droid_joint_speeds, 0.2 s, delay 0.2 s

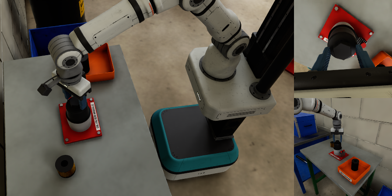R joints -17 38 74 0 68 153, 665 185 153, 0 0 -100, 69 -72 0, 54. Torso joints 465. Camera 605 702 906, -19 -54 -82, -98 20 10

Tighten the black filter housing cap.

[0.00, -0.04, -0.04, 0.00, 0.09, 0.03, 0.14, 0.000]
